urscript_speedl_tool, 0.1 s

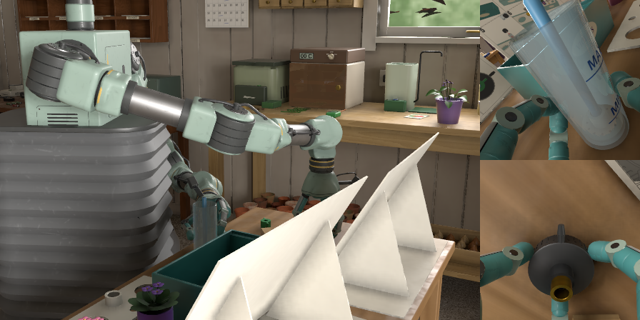R 194 494 1324, 0 100 0, -32 0 -95, 60, tips 0 -37 147, 33 20 147, -33 19 147. L -53 463 1210, 18 17 -97, -98 -1 -18, 31, tips 0 59 146, 6 -4 147, -4 -4 147. Base. Camera 515, 0 23 97, 100 0 0

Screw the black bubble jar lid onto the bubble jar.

speedl(in_tool([-0.019, 0.017, -0.116, 0.16, 0.26, -0.15]), a=5) # right
rq_move(179) # right
set_thumb([0.000, 0.098, -0.034]) # right
set_index([-0.121, -0.071, -0.049]) # right
set_middle([0.122, -0.074, -0.049]) # right
speedl(in_tool([0.000, 0.000, 0.000, 0.00, 0.00, 0.00]), a=5) # left
rq_move(181) # left
set_thumb([0.000, 0.000, 0.000]) # left
set_index([0.000, 0.000, 0.000]) # left
set_middle([0.000, 0.000, 0.000]) # left
set_base([0.000, 0.000, 0.00])
